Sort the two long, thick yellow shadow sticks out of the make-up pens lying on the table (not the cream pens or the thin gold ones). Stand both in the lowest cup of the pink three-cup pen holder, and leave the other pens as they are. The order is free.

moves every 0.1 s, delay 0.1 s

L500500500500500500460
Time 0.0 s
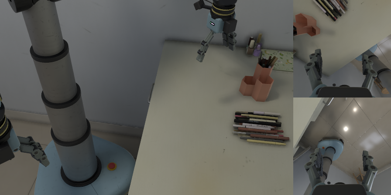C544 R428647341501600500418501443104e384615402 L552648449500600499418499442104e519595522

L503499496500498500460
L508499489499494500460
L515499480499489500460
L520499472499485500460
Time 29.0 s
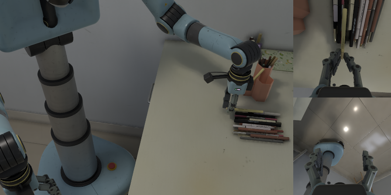C544 R428685341501600500418501443104e384653402 L569692431500600501487500401008e520641493

L503496506503509497500
L505494509505514495500
L507492511507518494500
L508490514510522493500
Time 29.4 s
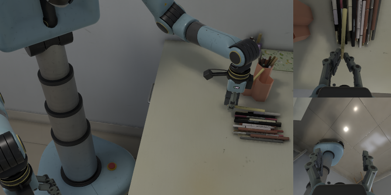C544 R428685341501600500418501443104e384653402 L571690434505600505473506404008e520641494

L510487517512526493500
L511486518514528492500
L512485519515529492500
L512484518517529492500
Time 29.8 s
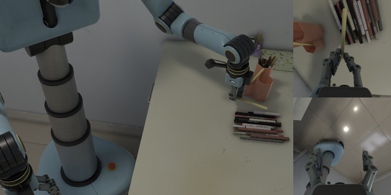C544 R428685341501600500418501443104e384653402 L575685441520597517443525422008e519641495

L513484519518528492500
L512484518518527492500
L511484517519527492500
L511483515520527492500
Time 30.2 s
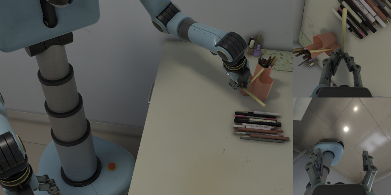C544 R428685340501600500418501443104e384653402 L580679448539588528423548458008e516642498

L510483514521526492500
L510483513522525492500
L509483512522525492500
L508483511523524492500
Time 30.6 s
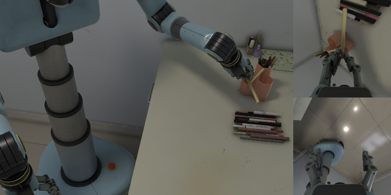C544 R428685341501600500418501443104e384653402 L584672453559573533422562504008e512644502

L508482511524523492500
L508482510526522493500
L509481509527521493500
L509481509527519492500
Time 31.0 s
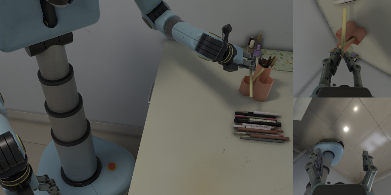C544 R428685341501600500418501443104e384653402 L588665458577555533436560549008e508645508

L509480508528518492500
L509481507529517493500
L509481506529516493500
L509483505527514493500
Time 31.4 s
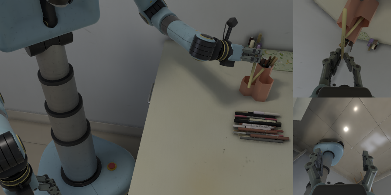C544 R428685341501600500418501443104e384653402 L591657461589534530458539582008e505644514

L508484504525512493500
L506487502522509494500
L505489501518507495500
L504492501513505496500
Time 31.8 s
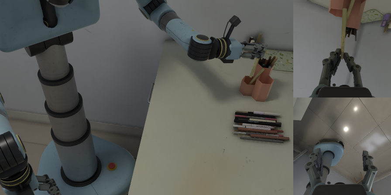C544 R428685341501600500418501443104e384653402 L594651462596516523475511596008e504642520

L502495501510504497500
L501498500
hold
L500499500
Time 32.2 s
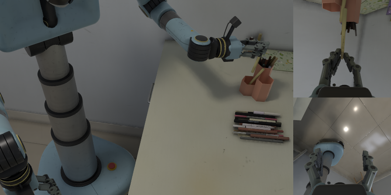C544 R428685341501600500418501443104e384653402 L595649462597511520479501598008e504641522

hold
hold
hold
L499506499
L499513498
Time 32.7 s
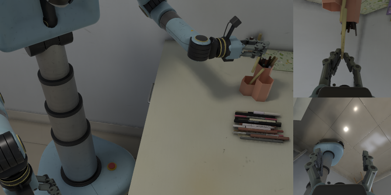C544 R428685341501600500418501443104e384653402 L595649462597511521479501598008e504641522

L498522498
L498527498501501500500
L497534499
L497536500
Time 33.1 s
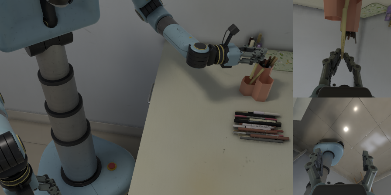C544 R428685340501600500418501443104e384653402 L595657461597511520479501598008e500644519

L497533500
L498526500
L499518500
L500512501500500500509
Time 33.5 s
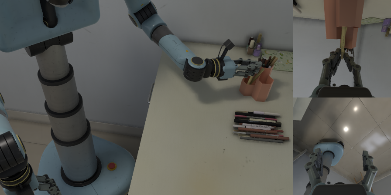C544 R428685341501600500418501443104e384653402 L594670461597510520480500598008e494648514

L500506500
hold
hold
hold
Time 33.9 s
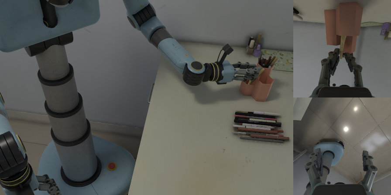C544 R428685341501600500418501443104e384653402 L594673461597510520480500598017e494648513

hold
hold
L493496499
L487492497
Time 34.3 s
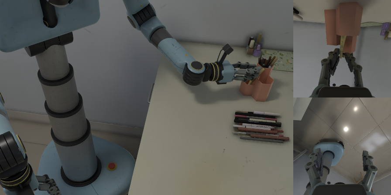C544 R428685341501600500418501443104e384653402 L594673461597510520480500598017e494648513

L482485490
L482478484500500500540
L485474479500500500540
L488474477500500500539
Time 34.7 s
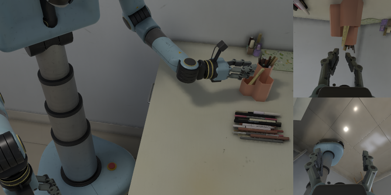C544 R428685341501600500418501443104e384653402 L587666457597511520480500598025e489650512

L492479480
L495484485
L497491492
hold
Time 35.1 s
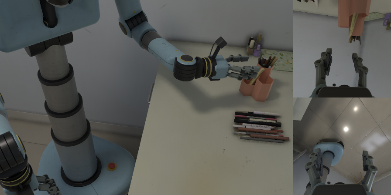C544 R428685340501600500418501443104e384653402 L584659449597511520480500598059e486652506

hold
hold
hold
hold
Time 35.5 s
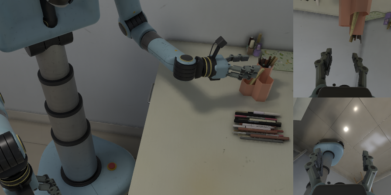C544 R428685341501600500418501443104e384653402 L584658449597510520480500598059e486652505

hold
hold
hold
hold
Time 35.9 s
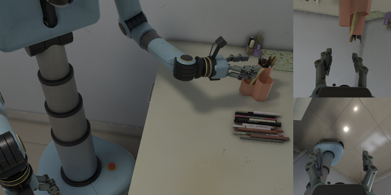C544 R428685341501600500418501443104e384653402 L584658449597510520480500598059e486652505

done
